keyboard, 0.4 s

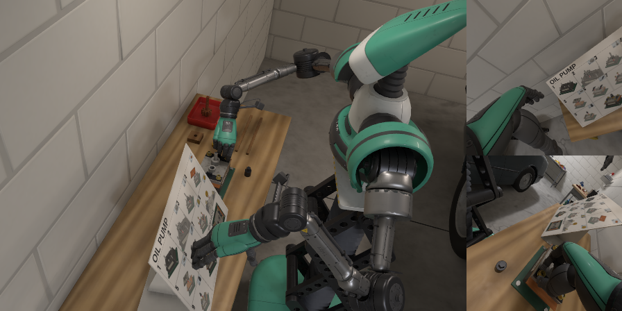R 93 1045 1154, 1 100 -1, -7 0 -100, 2, tips 14 34 124, 16 59 124, 7 43 65, -9 40 58, -21 40 53. L 69 790 554, 0 100 0, 100 0 -9, 96, tips 15 12 123, 21 -106 124, 4 -106 125, -13 -107 122, -28 -104 102. Base. Camera 1132, 7 67 74, 99 -11 0

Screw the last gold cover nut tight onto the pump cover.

R> w1 q22 index 0 1 0
